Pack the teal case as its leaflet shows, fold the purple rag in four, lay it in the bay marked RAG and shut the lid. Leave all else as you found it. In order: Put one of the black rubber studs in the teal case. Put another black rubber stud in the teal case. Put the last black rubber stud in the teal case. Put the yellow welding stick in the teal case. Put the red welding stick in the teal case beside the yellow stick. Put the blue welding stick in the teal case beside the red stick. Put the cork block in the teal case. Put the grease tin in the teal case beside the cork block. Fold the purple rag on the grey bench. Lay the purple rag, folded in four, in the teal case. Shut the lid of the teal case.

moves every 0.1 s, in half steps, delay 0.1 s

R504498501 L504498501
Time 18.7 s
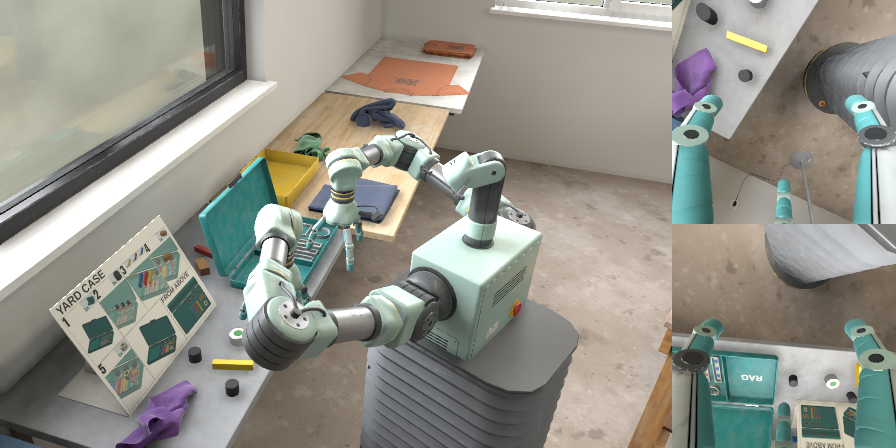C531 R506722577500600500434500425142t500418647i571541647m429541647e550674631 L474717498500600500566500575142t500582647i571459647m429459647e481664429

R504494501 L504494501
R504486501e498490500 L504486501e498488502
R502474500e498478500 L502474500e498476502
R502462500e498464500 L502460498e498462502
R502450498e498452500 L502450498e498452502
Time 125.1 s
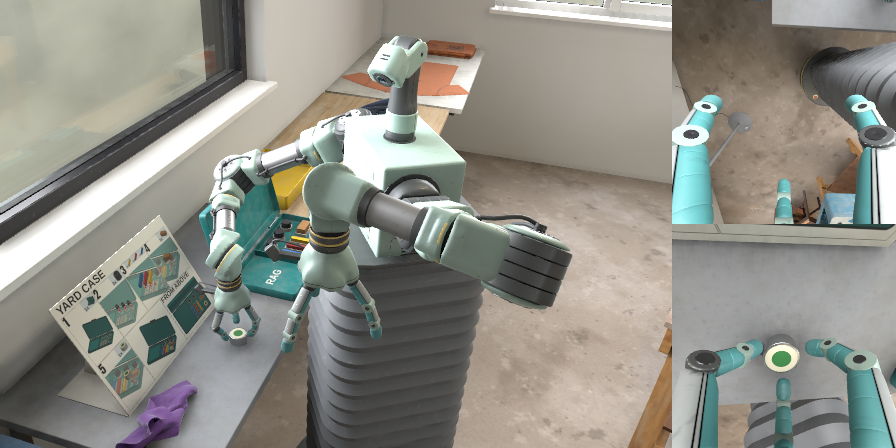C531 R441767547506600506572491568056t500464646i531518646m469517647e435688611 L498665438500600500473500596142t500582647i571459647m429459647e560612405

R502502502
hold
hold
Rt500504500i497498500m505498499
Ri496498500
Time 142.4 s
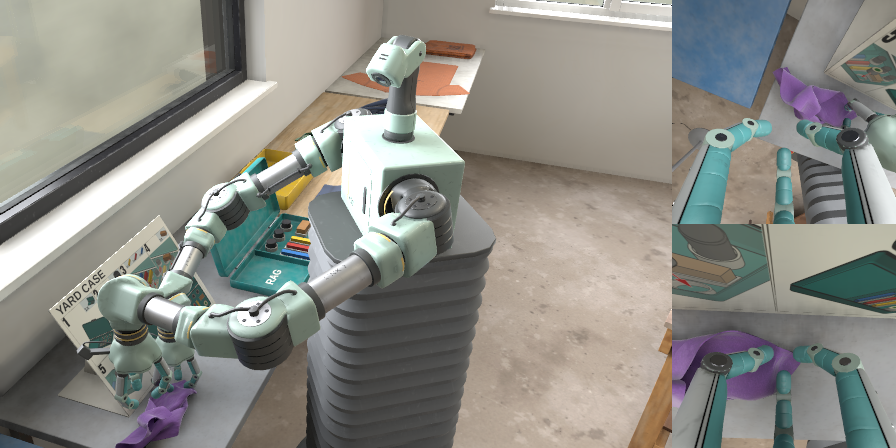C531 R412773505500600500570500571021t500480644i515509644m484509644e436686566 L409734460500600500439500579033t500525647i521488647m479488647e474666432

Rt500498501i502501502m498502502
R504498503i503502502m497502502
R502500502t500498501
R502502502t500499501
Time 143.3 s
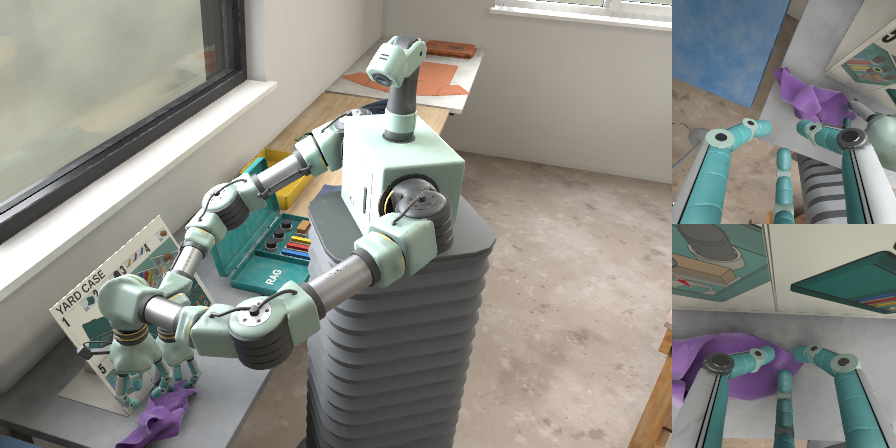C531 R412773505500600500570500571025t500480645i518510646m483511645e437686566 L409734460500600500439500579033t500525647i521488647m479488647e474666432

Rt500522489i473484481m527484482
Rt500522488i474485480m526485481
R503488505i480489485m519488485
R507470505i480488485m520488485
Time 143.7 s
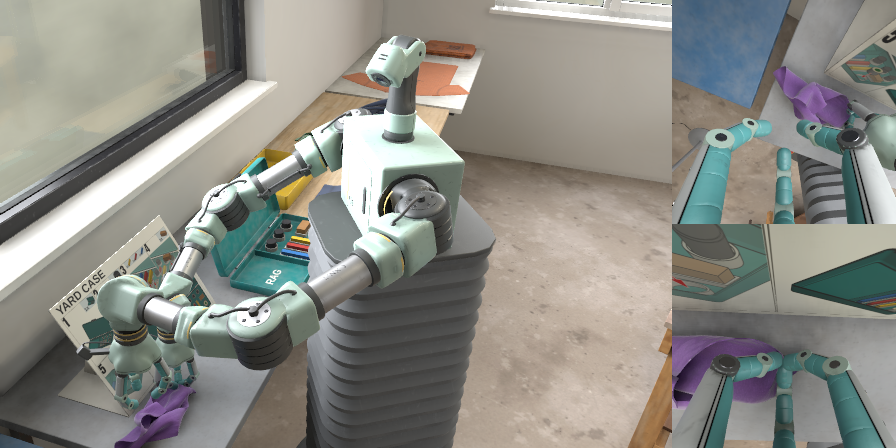C531 R412773505500600500570500571000t500490641i505503640m494504640e437686566 L408734460500600500439500579033t500525647i521488647m479488647e474666432

R513448506500502500500t500518490i479488484m520488484
R523426506500510500500t500518489m521487483
R535418506500520500500t500519488i478487482
R546428506500534500500t500519488m522487482
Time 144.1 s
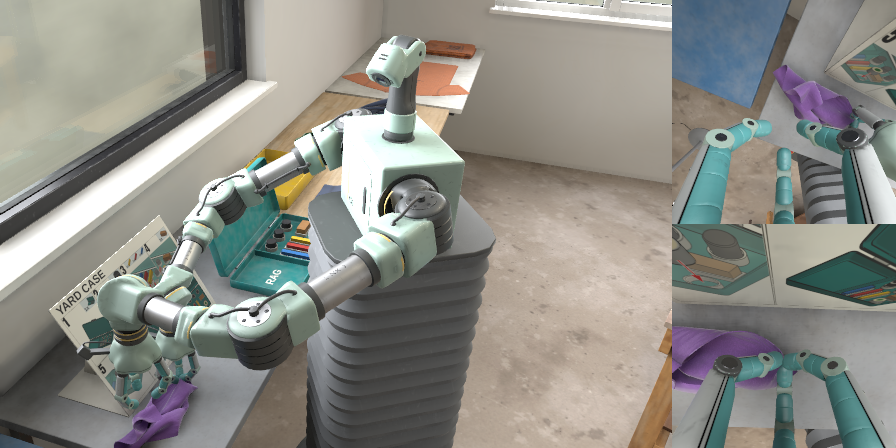C531 R414765505500600500572500569000t500490643i505503641m495504641e433681570 L409734460500600500439500579033t500525647i521488647m479488647e474666432

R554442503500544500500
R559456502500550498500
R559464502500552498500t500520488
R559466502500552498500
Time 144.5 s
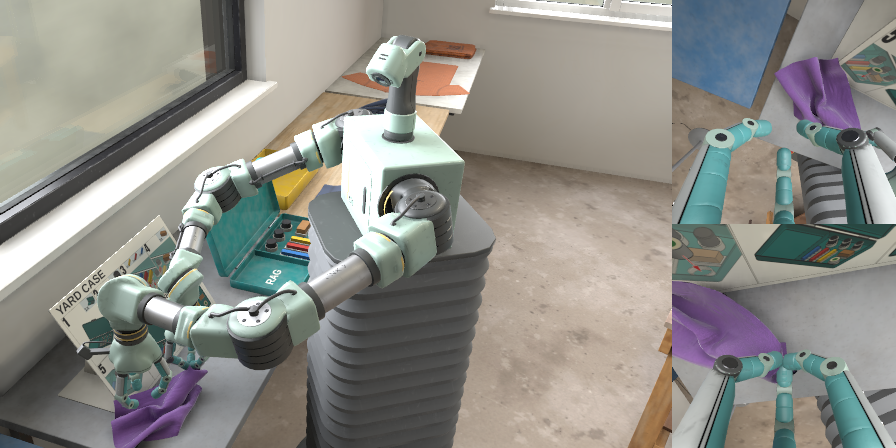C531 R422757506500600500584500553000t500490643i505503641m495504641e431678573 L409734460500600500439500579033t500525647i521488647m479488647e474666432

R554470503500550500500m522486481
R548472502500542500500t500520487i477486481
R536480502500532500500m523486481e504512503
hold
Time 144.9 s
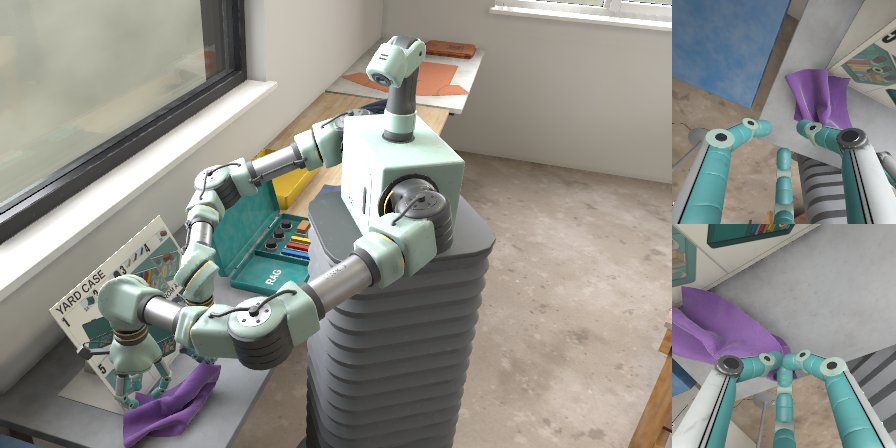C531 R431752506500600500597500525000t500490643i505503641m494504641e431678575 L409734460500600500439500579033t500525647i521488647m479488647e474666432

hold
R504496503
Rt500521487i477486480m523486480
hold
R504496503
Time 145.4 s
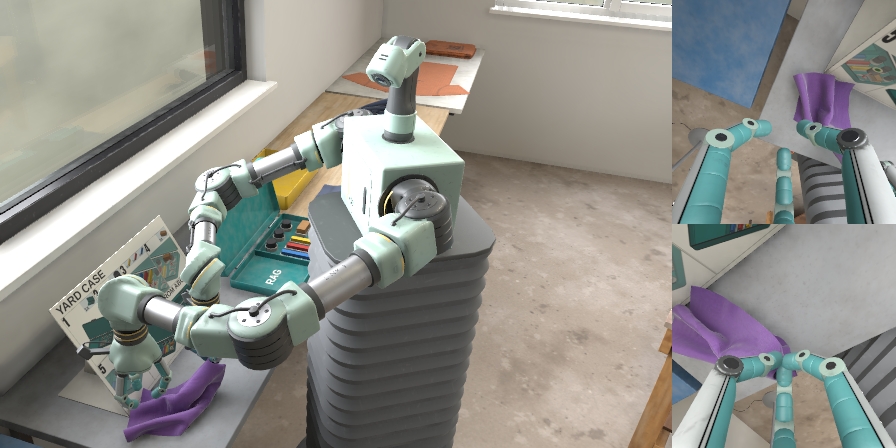C531 R433751506500600500598500520000t500491643i505503642m494504642e431680575 L409734460500600500439500579033t500525647i521488647m479488647e474666432

R515496509500502500500
R532496516500506500500
R550498525500510500500
R566498532500512500500
R575498535500512500500
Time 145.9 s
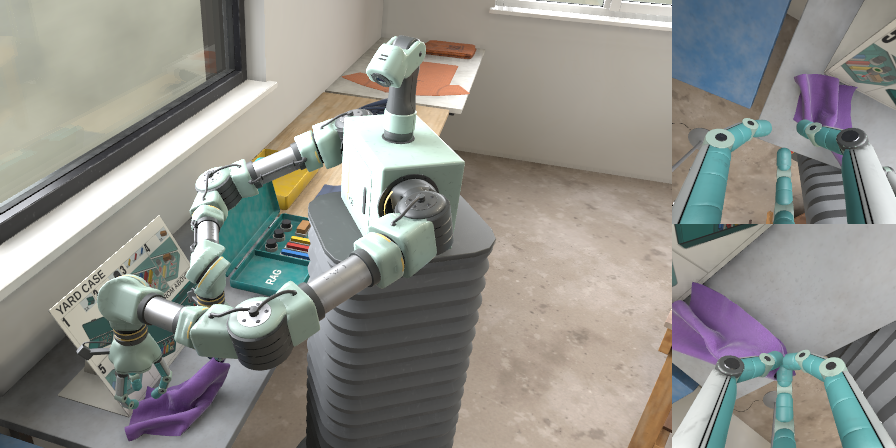C531 R436751507500600500598500518000t500491644i505503642m494504642e431680576 L409734460500600500439500579033t500525647i521488647m479488647e474666432

R579498538500512500500
R571498535500512500500t500521486
R560498529500510500500
R541498519
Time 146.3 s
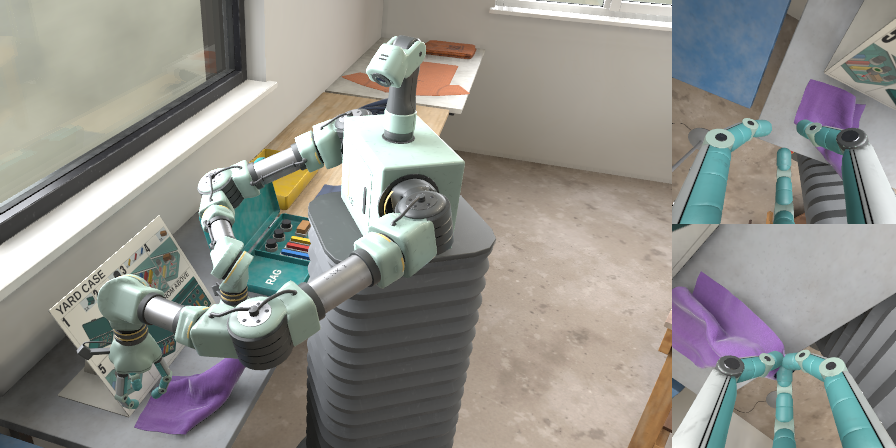C531 R450751513500600500599500510000t500491643i505503642m494504642e432684581 L409734460500600500439500579033t500525647i521488647m479488647e474666432

hold
hold
hold
hold
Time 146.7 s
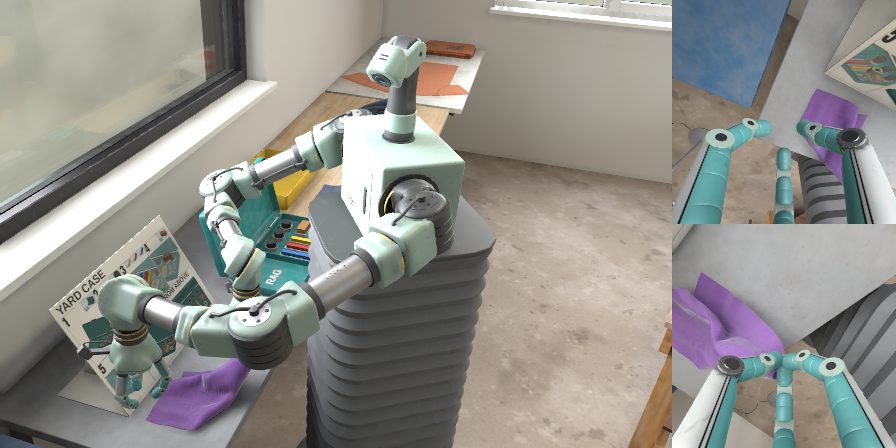C531 R454751515500600500600500508000t500491643i505503642m494504642e432684581 L409734460500600500439500579033t500525647i521488647m479488647e474666432

hold
R502498502492500501500 L505504519500502500500t500501500i501500500m499499500
R501498504485500504500 L508512536500506500500
R501498504479500504500 L513526567500510498500
R501498506477500506500 L515538590500516498500
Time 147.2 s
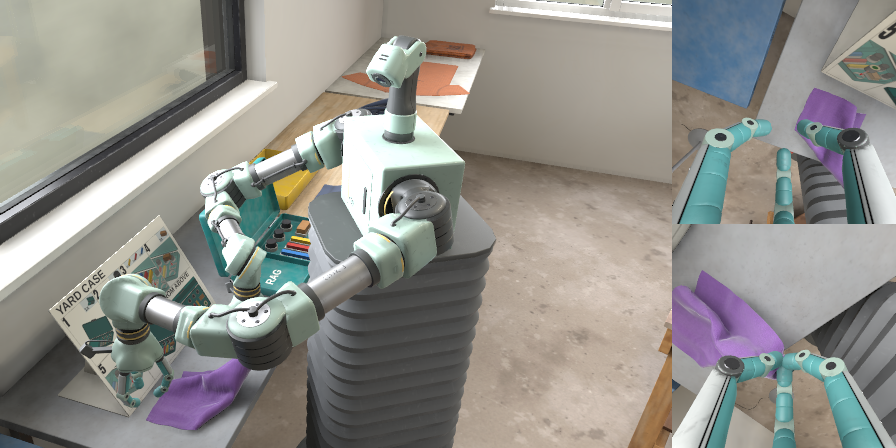C531 R453751515499600495600501508000t500491643i505503642m494504642e432685583 L409735463500600500440500580035t500526647i522487647m478487647e473667433

L517546613503518496500
L517550625503520496500e472548568
L520552631503520496500
R502496500498500500500 L522550634502520498500
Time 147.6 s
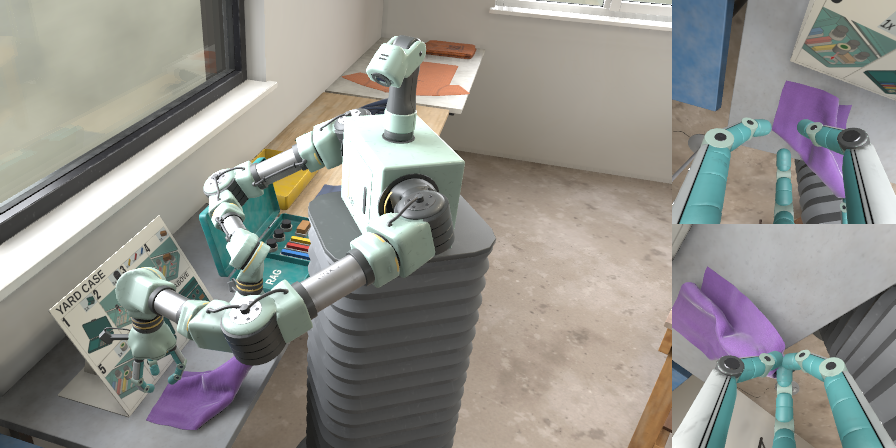C531 R453751515497599487600504508000t500491643i505503642m494504642e433688589 L412744483502600502450500586035t500526647i522487647m478487647e469674443

L526548634502520502500
L529546635499518504500
L529550627497516506500
L528554610497514506500
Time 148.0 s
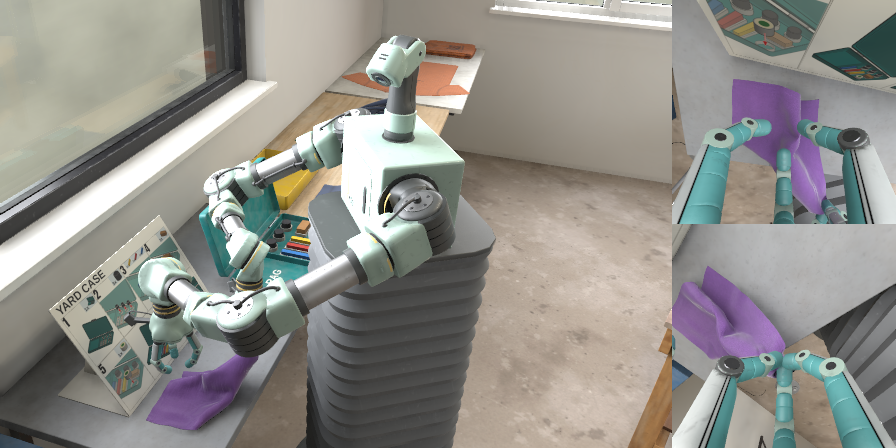C531 R453751515497599486600504508000t500491643i505503642m494504642e433688589 L416752505501600501459499591035t500526647i522487647m478487647e465681456

L521554577
L514548547
L507532519
hold
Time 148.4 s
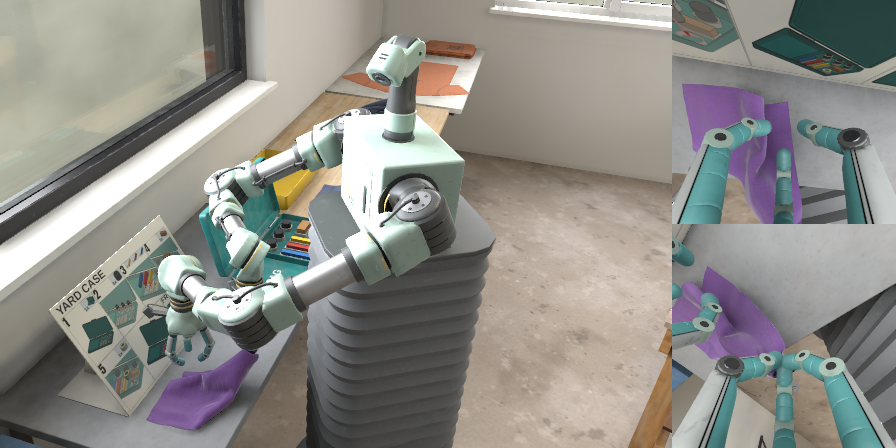C531 R453751515497599486600504508000t500491643i505503642m494504642e433688589 L418761515500600500463500593035t500526647i522487647m478487647e464686464

hold
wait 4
R502498498
L502496498
hold
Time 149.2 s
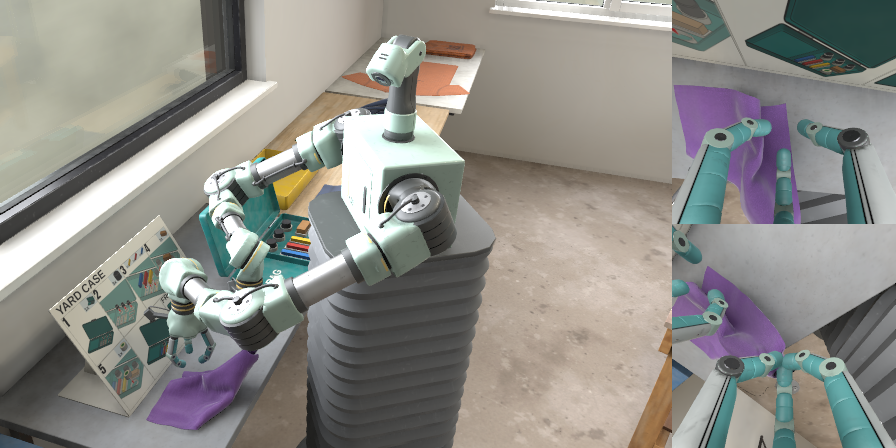C531 R453751515497599486600504508000t500491643i505503642m494504642e433688589 L418762515500600500463500593035t500526647i522487647m478487647e465687464

hold
hold
L502510500
L502526502
L502544502
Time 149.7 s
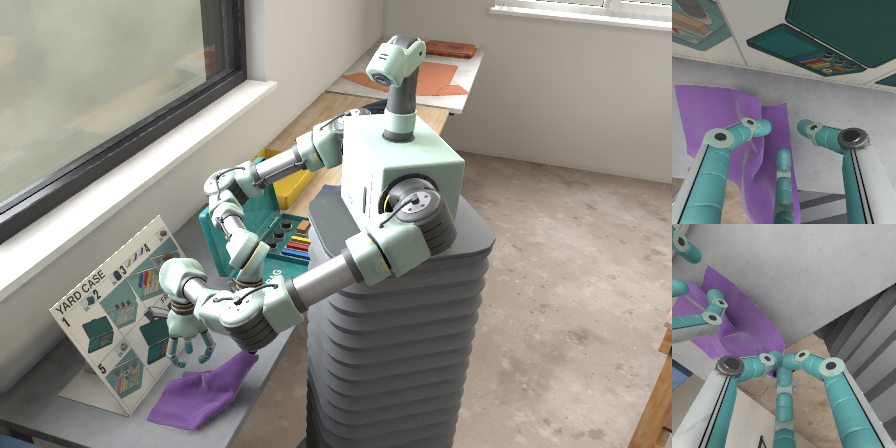C531 R453751515497599486600504508000t500491643i505503642m494504642e433688589 L418762515500600500463500593035t500526647i522487647m478487647e465687464

L502552502500498500500
L502550498
L503540494
L503526494
